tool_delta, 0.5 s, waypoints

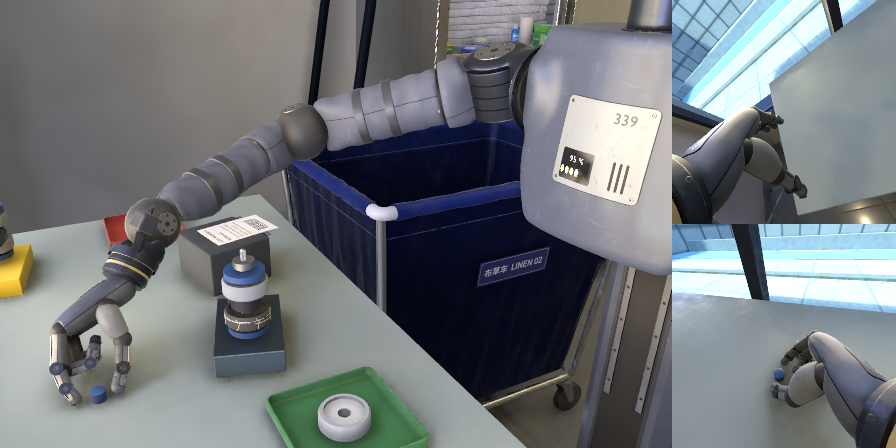R -291 451 568, 26 78 -57, -91 0 -41, 18, tips 15 23 124, 15 70 126, 7 43 72, -10 40 63, -21 40 57. L 220 236 212, 0 100 0, 85 0 52, 96, tips 15 12 123, 21 -106 124, 4 -106 125, -13 -107 122, -28 -104 102. Base. Camera 465, 0 39 92, 100 1 0

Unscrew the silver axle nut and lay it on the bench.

R526500470500461500499t500500500i500500500m500501503r500500503l500499502 L500500500 B500500500
